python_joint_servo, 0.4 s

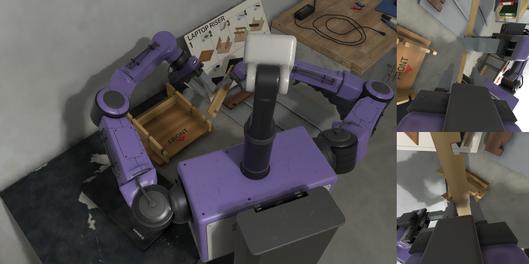R joints 71 61 113 117 -74 -64 108, 522 -108 187, 36 61 -70, -46 -54 -70, 33. L joints 110 13 65 64 11 -98 26, 506 -39 224, -46 -53 -71, -46 -54 70, 42. Torso joints 650. Base. Camera -364 242 1113, 61 -17 -77, -31 -95 -4
right.servo_j([1.234, 1.061, 1.972, 2.049, -1.285, -1.113, 1.888])
right.gripper.move(0.033)
left.servo_j([1.912, 0.230, 1.136, 1.115, 0.197, -1.707, 0.458])
left.gripper.move(0.042)
torso.move(0.650)
base.move(0.000, 0.000, 0.000)

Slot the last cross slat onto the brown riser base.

right.servo_j([1.234, 1.061, 1.971, 2.049, -1.284, -1.113, 1.889])
right.gripper.move(0.000)
left.servo_j([1.906, 0.231, 1.133, 1.142, 0.178, -1.664, 0.442])
